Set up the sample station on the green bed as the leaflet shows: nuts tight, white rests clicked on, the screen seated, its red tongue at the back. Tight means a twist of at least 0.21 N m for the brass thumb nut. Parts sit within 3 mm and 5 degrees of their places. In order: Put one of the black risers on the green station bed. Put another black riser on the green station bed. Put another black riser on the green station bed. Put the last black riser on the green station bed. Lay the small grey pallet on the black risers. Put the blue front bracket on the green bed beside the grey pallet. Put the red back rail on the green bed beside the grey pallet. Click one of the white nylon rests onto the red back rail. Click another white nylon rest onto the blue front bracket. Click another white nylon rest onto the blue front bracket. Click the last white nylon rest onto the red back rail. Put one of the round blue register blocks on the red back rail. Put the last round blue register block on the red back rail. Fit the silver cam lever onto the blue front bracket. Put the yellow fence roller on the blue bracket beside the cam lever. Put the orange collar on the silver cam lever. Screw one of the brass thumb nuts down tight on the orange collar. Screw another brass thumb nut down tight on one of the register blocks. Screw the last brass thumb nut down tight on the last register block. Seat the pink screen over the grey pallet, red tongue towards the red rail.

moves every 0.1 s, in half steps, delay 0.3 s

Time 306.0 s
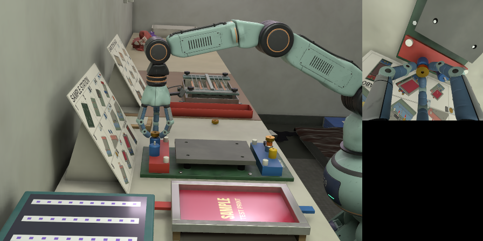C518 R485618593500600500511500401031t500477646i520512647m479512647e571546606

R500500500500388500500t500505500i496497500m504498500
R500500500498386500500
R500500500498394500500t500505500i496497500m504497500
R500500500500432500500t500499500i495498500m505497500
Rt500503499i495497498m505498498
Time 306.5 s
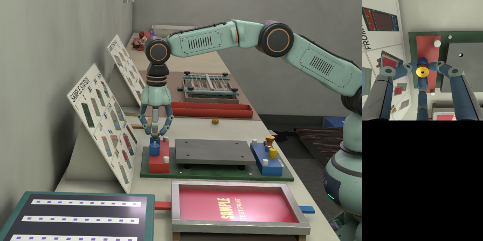C518 R485618593500600500592500461028t500479647i519511647m480511647e571546606

R500500500500496500500t500509496i490493494m511495494
Rt500514494i485489490m516492491
Ri485489490m516492491
R500498500500508500500
R500498500500548500500i486489491
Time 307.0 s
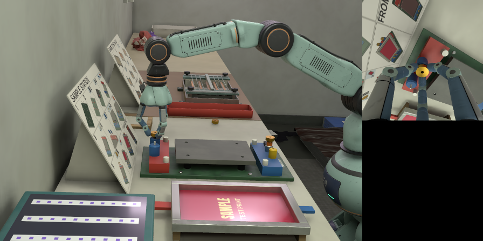C518 R486618594500600500600500501022t500481646i516510647m483509646e571546606

R498498500500590500500
R498498500502610500500m514491492
R500498500502614500500
R500498500500616500500
R500498502500614500500
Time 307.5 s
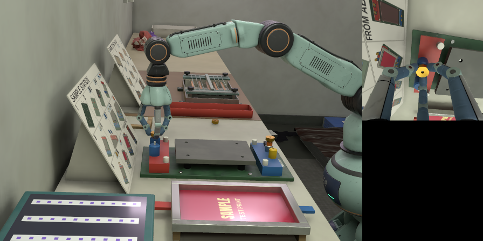C518 R485618593500600500590500457021t500482646i516509646m485511646e571546606

R500498502502614500500
R500498502502614500500i484490491m513490492
R500498500500612500500
R500498500500614500500
R500498502500614500500
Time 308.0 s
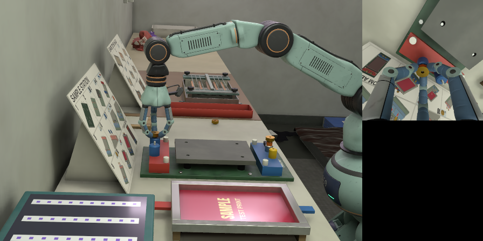C518 R485618593500600500505500400021t500482646i516509646m485510646e571546606

R502498500502614500500
R502498500502614500500m512490493
R500498500500614500500
R500498500500614500500
R502498500500612500500
